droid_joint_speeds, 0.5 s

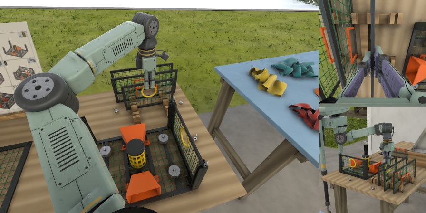R joints -20 103 82 81 80 99 35, 764 -218 147, 4 -1 -100, -99 15 -4, 5. Torso joints 616. Base. Head -24 44. Camera 231 -34 549, 66 -29 -69, -41 -91 0

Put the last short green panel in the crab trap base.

[-0.07, 0.14, -0.12, 0.01, -0.12, 0.12, -0.09, 1.00, 0.000, 0.000, 0.000, 0.000, 0.00, 0.00]
